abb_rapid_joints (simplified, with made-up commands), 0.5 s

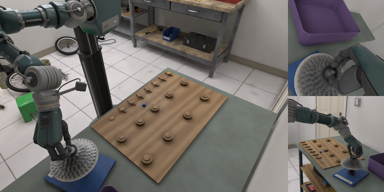R joints 29 104 -45 99 69 -53 70, 425 -590 154, 3 8 -100, 57 -82 -5, 20, tips 15 32 122, 24 67 124, 6 67 124, -11 43 56, -22 41 51. Torso joints 712. Base. Camera 815 -719 653, -42 61 -67, 84 55 -4
MoveAbsJ [28.9,104.4,-44.5,99.1,68.6,-53.4,70.0], v10, fine, tool0;
g_MoveTo 19.5;
Set_thumb [15.2,32.5,122.1];
Set_index [23.6,66.6,124.5];
Set_middle [5.9,67.4,124.0];
Set_ring [-10.5,43.4,55.9];
Set_little [-22.3,41.5,50.8];
Set_torso [711.7];
Set_base [0.0,0.0,0.0];

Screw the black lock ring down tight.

MoveAbsJ [27.7,103.1,-41.9,99.1,66.7,-58.4,75.3], v30, fine, tool0;
g_MoveTo 30.9;
Set_thumb [15.3,24.7,124.8];
Set_index [24.1,70.2,126.6];
Set_middle [6.4,68.8,126.0];
Set_ring [-9.5,40.4,62.9];
Set_little [-21.3,39.5,56.8];
Set_base [0.0,0.0,-0.1];
